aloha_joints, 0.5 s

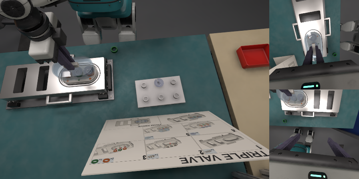R joints 145 47 -105 119 -45 96 -110, 300 -179 1119, 0 0 -100, 0 -100 0, 128. L joints 112 3 -99 66 -67 92 -22, 499 -18 1021, 0 0 -100, -99 -11 0, 13. Torso joints 325. Base. Camera 751 232 1476, -33 -4 -94, -2 100 -4
[1.954, 0.050, -1.735, 1.150, -1.164, 1.600, -0.391, 0.10, 2.539, 0.813, -1.835, 2.076, -0.785, 1.673, -1.927, 1.00, 0.325, 0.000, 0.000, 0.000]

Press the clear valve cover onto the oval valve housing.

[1.943, 0.056, -1.740, 1.165, -1.172, 1.585, -0.382, 0.00, 2.539, 0.813, -1.835, 2.076, -0.785, 1.673, -1.928, 1.00, 0.325, 0.000, 0.000, 0.000]
